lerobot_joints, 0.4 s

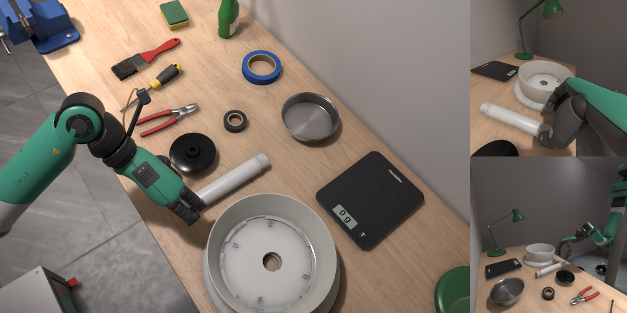R joints -2 24 95 -38 -96 86, 730 -109 102, 36 0 -93, 2 -100 1, 58, tips 21 19 153, 30 97 155, 6 98 155. Camera 612 -419 837, 30 38 -87, 82 -58 3
{"j1.pos": -1.7, "j2.pos": 23.5, "j3.pos": 95.2, "j4.pos": -38.0, "j5.pos": -96.3, "j6.pos": 85.7, "grip.pos": 49, "thumb_x.pos": 21.3, "thumb_y.pos": 19.1, "thumb_z.pos": 153.3, "index_x.pos": 29.8, "index_y.pos": 97.0, "index_z.pos": 154.7, "middle_x.pos": 5.8, "middle_y.pos": 97.5, "middle_z.pos": 154.5}

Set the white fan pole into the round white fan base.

{"j1.pos": -1.8, "j2.pos": 23.6, "j3.pos": 94.4, "j4.pos": -37.9, "j5.pos": -96.3, "j6.pos": 86.9, "grip.pos": 49, "thumb_x.pos": 21.4, "thumb_y.pos": 18.7, "thumb_z.pos": 153.4, "index_x.pos": 29.7, "index_y.pos": 97.2, "index_z.pos": 154.7, "middle_x.pos": 5.8, "middle_y.pos": 97.7, "middle_z.pos": 154.6}
